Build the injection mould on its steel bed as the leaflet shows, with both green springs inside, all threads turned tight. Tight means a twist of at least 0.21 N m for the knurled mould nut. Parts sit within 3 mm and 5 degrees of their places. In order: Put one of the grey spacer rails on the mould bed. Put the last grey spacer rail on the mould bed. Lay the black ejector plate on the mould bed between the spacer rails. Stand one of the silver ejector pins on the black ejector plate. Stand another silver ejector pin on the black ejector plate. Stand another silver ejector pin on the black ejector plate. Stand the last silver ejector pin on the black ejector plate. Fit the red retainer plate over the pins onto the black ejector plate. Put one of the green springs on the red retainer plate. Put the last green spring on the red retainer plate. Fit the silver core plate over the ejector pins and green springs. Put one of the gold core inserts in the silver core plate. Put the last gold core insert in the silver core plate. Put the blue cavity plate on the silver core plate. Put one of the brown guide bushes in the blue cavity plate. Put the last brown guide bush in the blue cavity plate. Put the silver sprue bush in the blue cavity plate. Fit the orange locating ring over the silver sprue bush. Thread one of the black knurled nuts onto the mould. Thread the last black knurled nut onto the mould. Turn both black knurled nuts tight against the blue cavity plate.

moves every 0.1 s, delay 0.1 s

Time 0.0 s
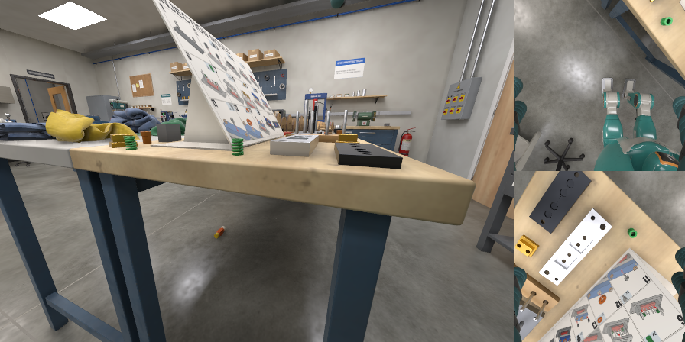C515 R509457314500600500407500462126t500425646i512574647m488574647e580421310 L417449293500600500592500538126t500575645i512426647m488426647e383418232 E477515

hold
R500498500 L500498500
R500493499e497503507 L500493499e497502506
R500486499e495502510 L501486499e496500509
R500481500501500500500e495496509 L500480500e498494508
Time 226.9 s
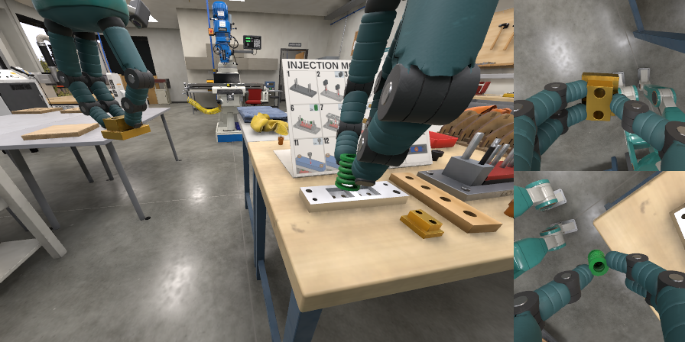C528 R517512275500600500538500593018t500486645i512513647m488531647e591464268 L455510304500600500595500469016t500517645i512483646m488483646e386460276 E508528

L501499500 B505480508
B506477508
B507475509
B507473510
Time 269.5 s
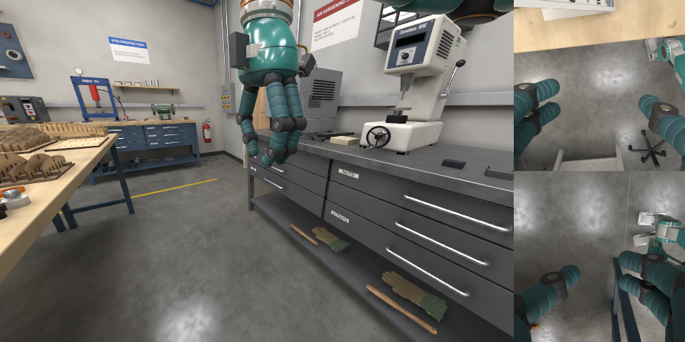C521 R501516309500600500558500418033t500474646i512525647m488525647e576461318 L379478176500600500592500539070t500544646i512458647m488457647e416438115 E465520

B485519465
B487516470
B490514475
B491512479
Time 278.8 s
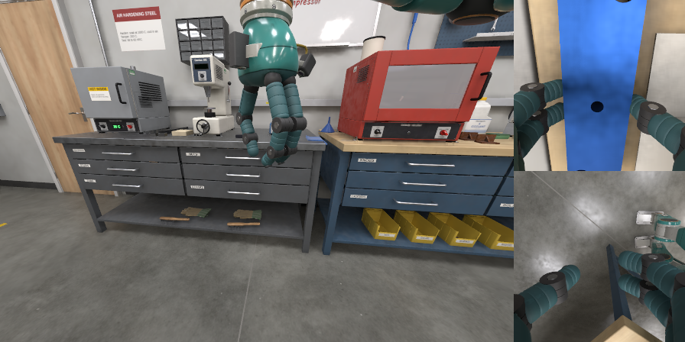C521 R501516309500600500558500418033t500474646i512525647m488525647e574461320 L331552153500600500515500599050t500532645i512465646m488465646e392454134 E465520

L500466497m500526493
L502454492
L505449486
L507448481e520485481
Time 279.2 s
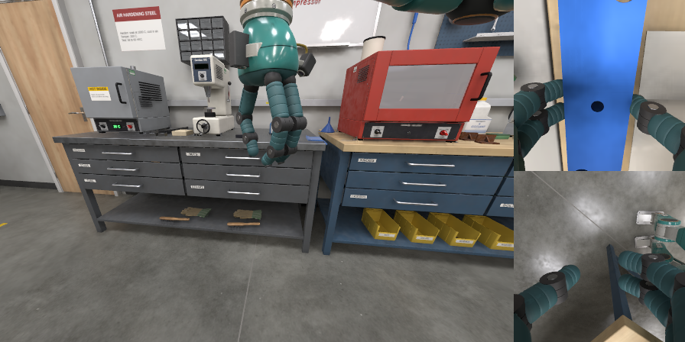C521 R501516309500600500558500418033t500474646i512525647m488525647e575461320 L332537151500600500515500599050t500532645i512465646m488465646e398447129 E465520

L509449481
L511448485
L514447489
L515446493
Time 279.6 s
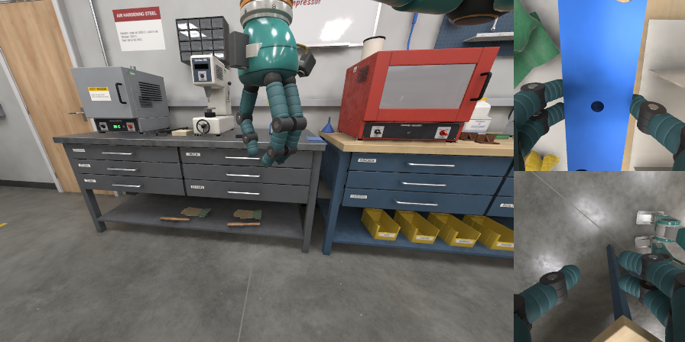C521 R501516309500600500558500418033t500474646i512525647m488525647e574461320 L336515143500600500515500599050t500532645i512465646m488465646e408441121 E465520

L516446495
L517447497e515494491
L518447500e513495492
L519448503501499499500e510494495
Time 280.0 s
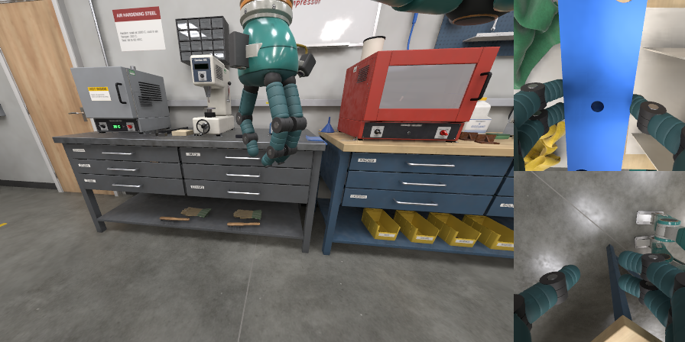C521 R501516309500600500558500418033t500474646i512525647m488525647e574461320 L343492141500600500515500599050t500532645i512465646m488465646e415438117 E465520

L521454513500498499500e508494497
L524465528500497499500
L525478541500496500500
L523490548500495500500
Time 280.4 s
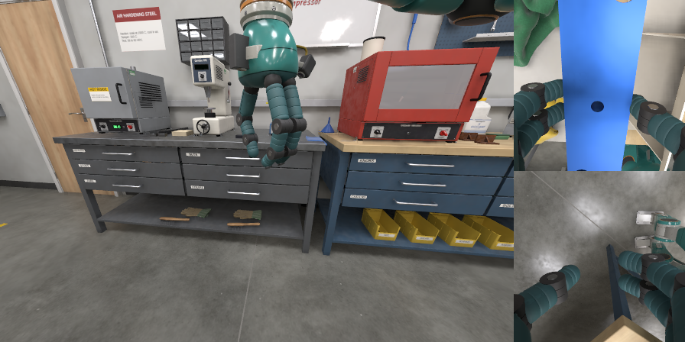C521 R501516309500600500558500418033t500474646i512525647m488525647e574462320 L352476149500600500512500599050t500532645i512465646m488465646e417436116 E465520

L522497550500495499500
L522500552501495499500
L522500551501495500500
L522499550500495500500
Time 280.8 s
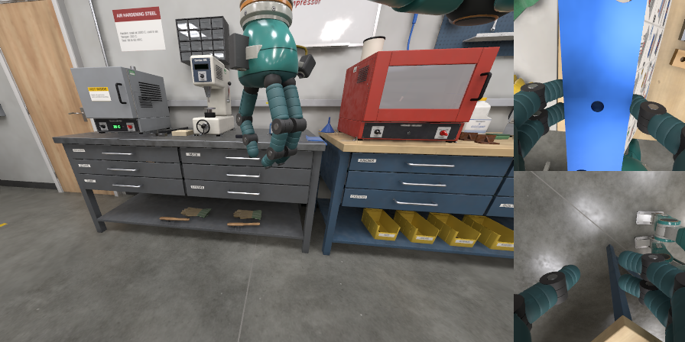C521 R501516309500600500558500418033t500474646i512525647m488525647e574461320 L362475171500600500504500600050t500532645i512465646m488465646e413436120 E465520

L522498551500495499500
L522499551501495499500
L522499551501495500500
L521499549500495500500
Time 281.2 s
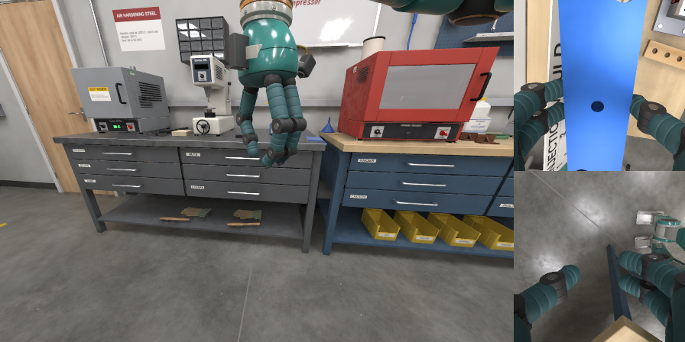C521 R501516309500600500558500418033t500474646i512525647m488525647e574461320 L372475192500600500497500600050t500532645i512465646m488465646e401441130 E465520

L518499543500496499500
L514499532501497499500
L510498520501498500500
hold
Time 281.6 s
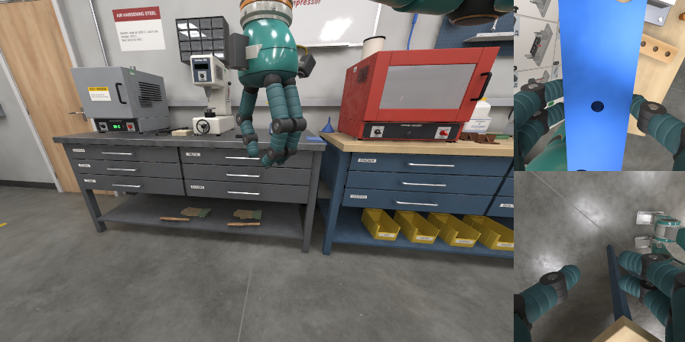C521 R501516309500600500558500418033t500474646i512525647m488525647e575461320 L379475208500600500491500600050t500532645i512465646m488465646e390448142 E465520

L501498501
L500498500
hold
B501499499
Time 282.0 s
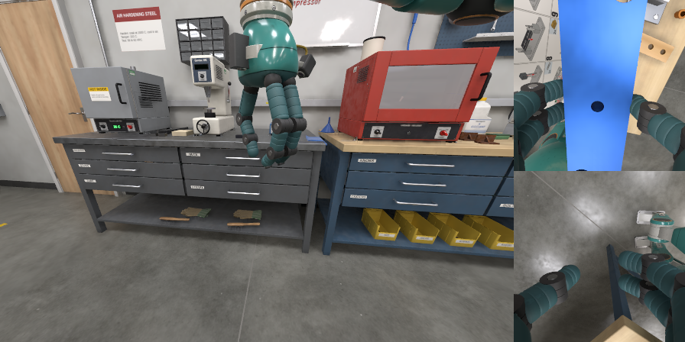C521 R501516309500600500558500418033t500474646i512525647m488525647e574461320 L379475210500600500491500600050t500532645i512465646m488465646e390449143 E465520

B504495497
B508490493
L501498502 B512484488
B516479485
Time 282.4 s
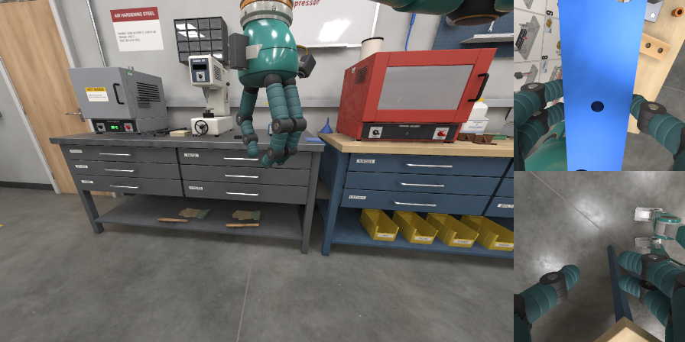C521 R501516309500600500558500418033t500474646i512525647m488525647e576462322 L379475210500600501491499600050t500532645i512465646m488465646e390449145 E465520

B519474482
B521471479
B524468477
B525465476
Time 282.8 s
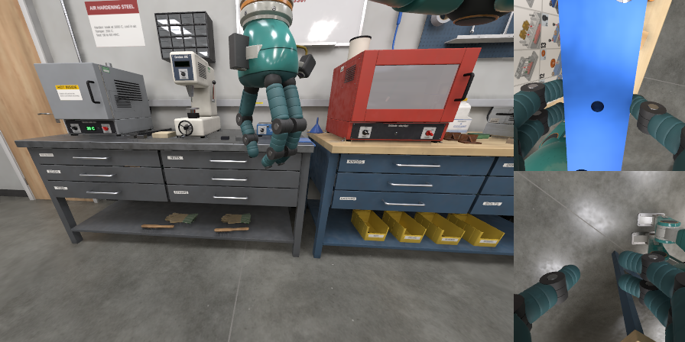C521 R501516309500600500558500418033t500474646i512525647m488525647e576461322 L379475210500600501491499600050t500532645i512465646m488465646e390449146 E465520

B526463474
B527463473
B527463474
B526464475
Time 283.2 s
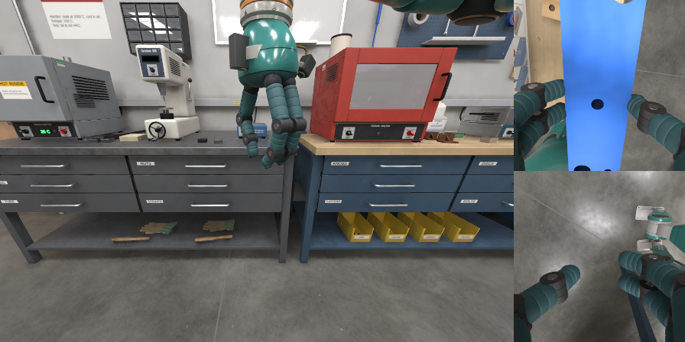C521 R501516309500600500558500418033t500474646i512525647m488525647e576461322 L379475210500600500491500600050t500532645i512465646m488465646e390449146 E465520

B525466476
B523469477
B521472479
B518476483
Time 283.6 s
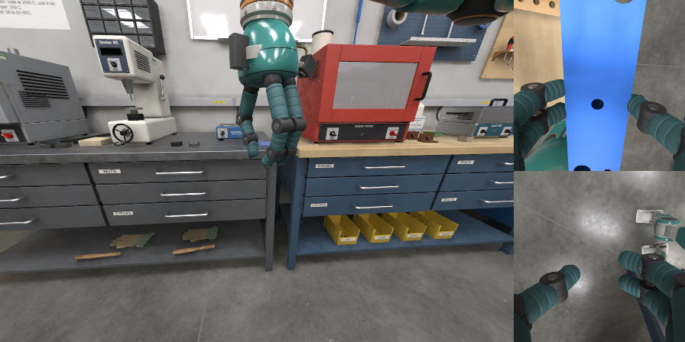C521 R501516309500600500558500418033t500474646i512525647m488525647e576461321 L379475210500600500491500600050t500532645i512465646m488465646e390449145 E465520

B515481486
B511486490
B506491494
hold
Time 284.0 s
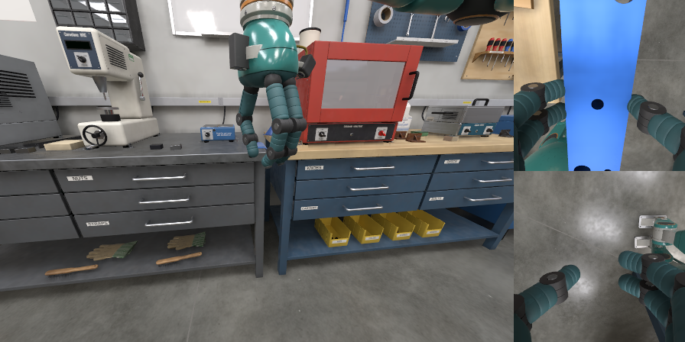C521 R501516309500600500558500418033t500474646i512525647m488525647e575461320 L379475210500600500491500600050t500532645i512465646m488465646e390449143 E465520

B502499502
B505499507
B509498513
B512497519
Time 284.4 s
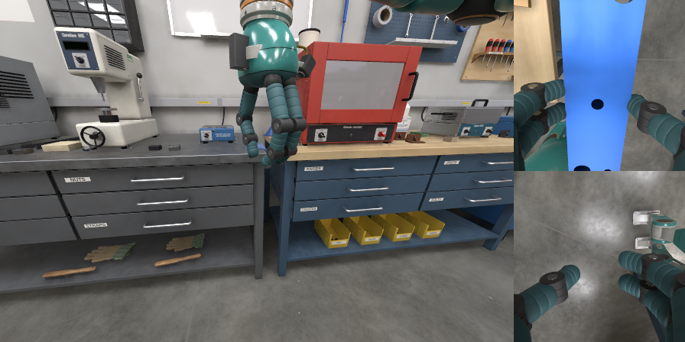C521 R501516309500600500558500418033t500474646i512525647m488525647e573462322 L379475210500600501491499600050t500532645i512465646m488465646e390449143 E465520

B515497525
B519496530
B522495535
B525495541
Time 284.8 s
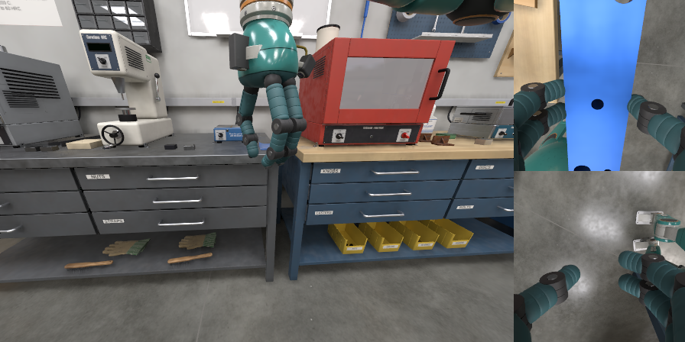C521 R501516309500600500558500418033t500474646i512525647m488525647e572461323 L379475210500600501491499600050t500532645i512465646m488465646e390449142 E465520

B528495545
B531494550
B533493554
B536493559
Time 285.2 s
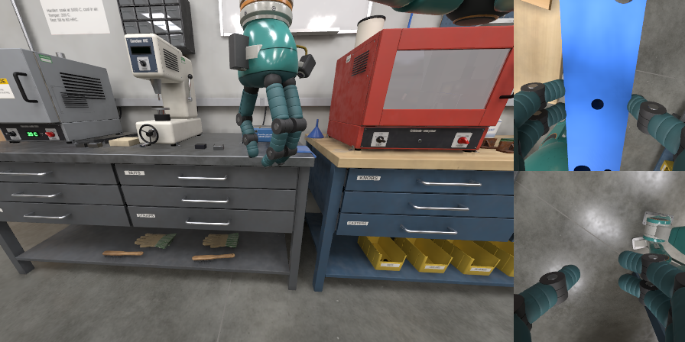C521 R501516309500600500558500418033t500474646i512525647m488525647e571461323 L379475210500600501491499600050t500532645i512465646m488465646e391449142 E465520

B539493563
B541493567
B543493570
B546492574
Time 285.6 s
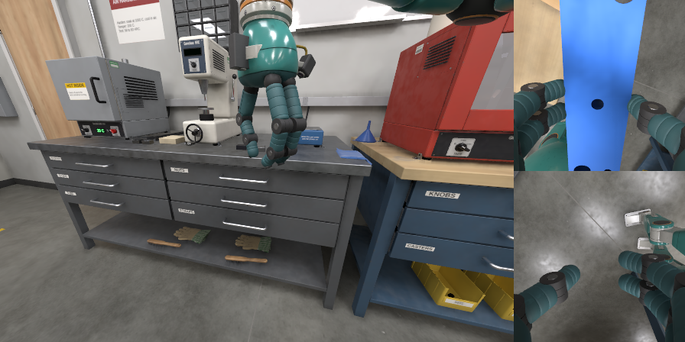C521 R501516309500600500558500418033t500474646i512525647m488525647e570461324 L379475210500600501491499600050t500532645i512465646m488465646e391449141 E465520

B547492576
B549492579
B549492580
B551492582
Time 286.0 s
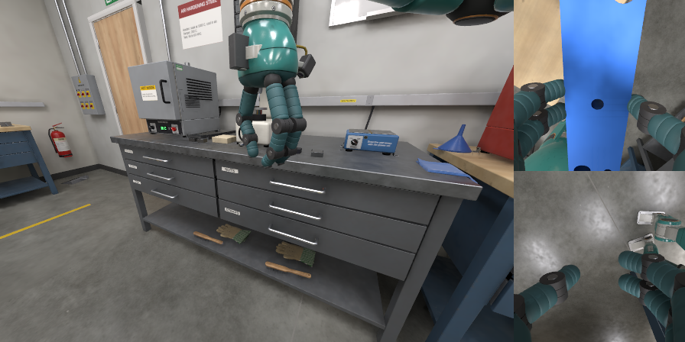C521 R501516309500600500558500418033t500474646i512525647m488525647e570461324 L379475210500600501491499600050t500532645i512465646m488465646e391449141 E465520

B552492585
B553492586
L499499501499500500500 B553491586
B553491586
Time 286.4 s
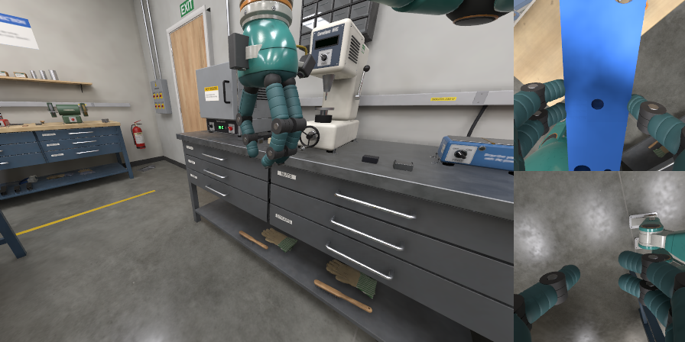C521 R501516309500600500558500418033t500474646i512525647m488525647e569461325 L379475210500600500491500600050t500532645i512465646m488465646e391449141 E465520

B553492586
B554492587
B553491586
L500499500 B552491584
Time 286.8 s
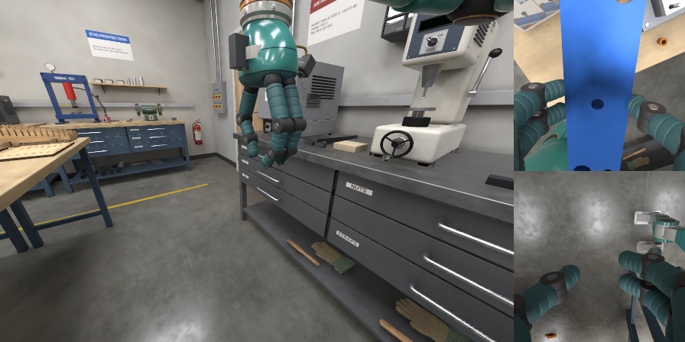C521 R501516309500600500558500418033t500474646i512525647m488525647e569461325 L379475210500600500491500600050t500532645i512465646m488465646e391449142 E465520

B551492582
B550492581
L499498499 B548492579
B546492576
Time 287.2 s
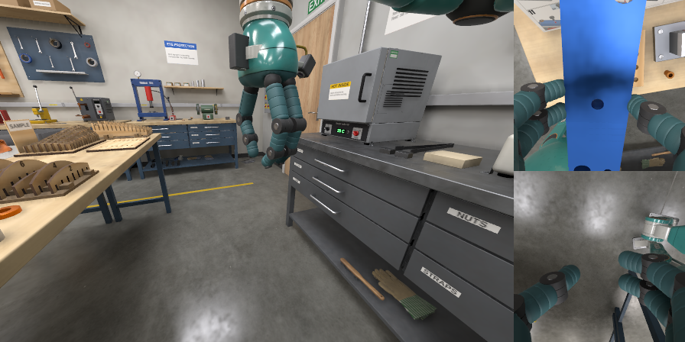C521 R501516309500600500558500418033t500474646i512525647m488525647e570461324 L379475210500600500491500600050t500532645i512465646m488465646e390449141 E465520

B545492573
B544492571
B541493567
B539493563
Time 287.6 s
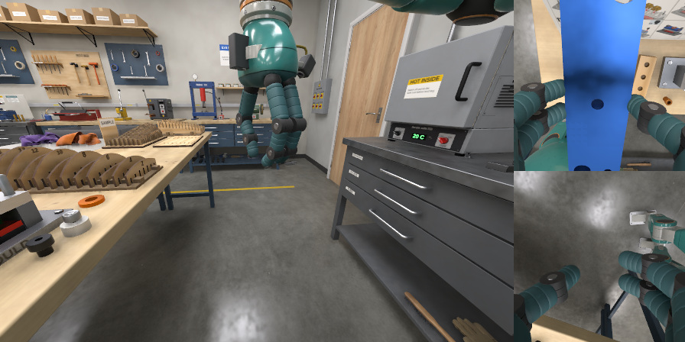C521 R501516309500600500558500418033t500474646i512525647m488525647e570461324 L379475210500600500491500600050t500532645i512465646m488465646e390449142 E465520

B537493559
B534494555
B531494550
B528494546
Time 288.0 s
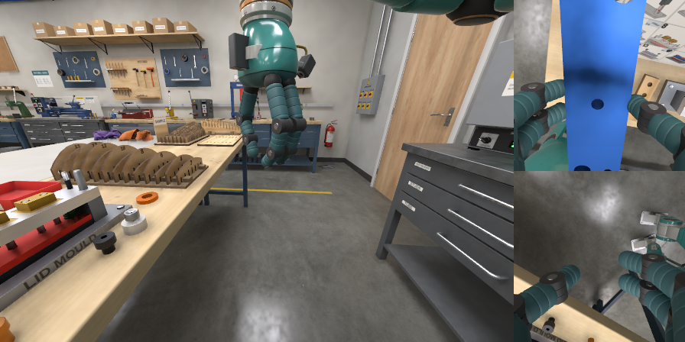C521 R501516309500600500558500418033t500474646i512525647m488525647e572461323 L379475210500600500491500600050t500532645i512465646m488465646e390449142 E465520

B525495541
B522496536
B519496531
B515496525
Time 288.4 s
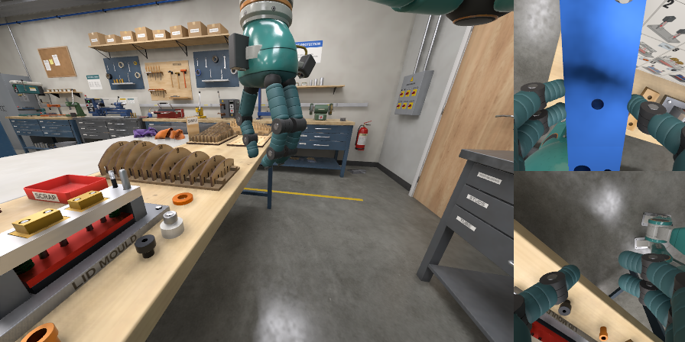C521 R501516309500600500558500418033t500474646i512525647m488525647e573461322 L379475210500600500491500600050t500532645i512465646m488465646e390449142 E465520

B512497519
B508498514
B505499509
hold
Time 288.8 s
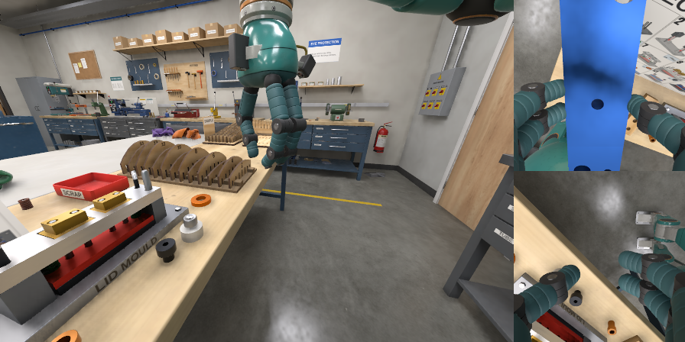C521 R501516309500600500558500418033t500474646i512525647m488525647e574461320 L379475210500600500491500600050t500532645i512465646m488465646e390449143 E465520

hold
hold
hold
hold
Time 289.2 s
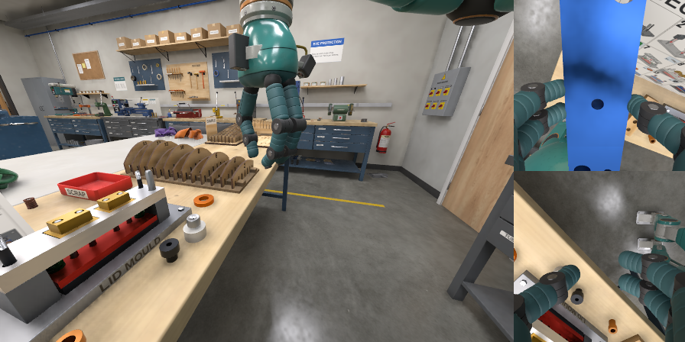C521 R501516309500600500558500418033t500474646i512525647m488525647e574461320 L379475210500600500491500600050t500532645i512465646m488465646e390449143 E465520

hold
E510500
E535501
E568502
E599503
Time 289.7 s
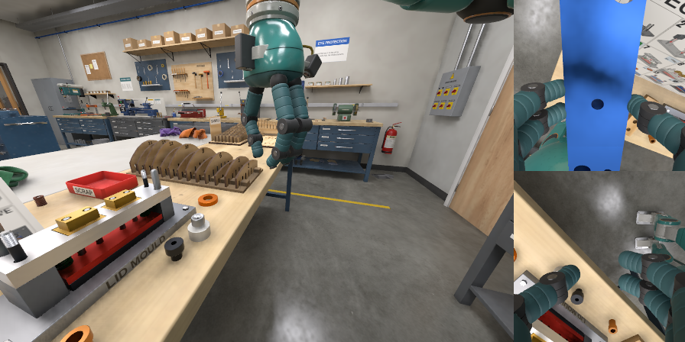C521 R507516309500600500551500414033t500474646i512525647m488525647e582461314 L379475219500600500499500600050t500532645i512465646m488465646e384449152 E470520

E617503
E618503
E600503
E567502
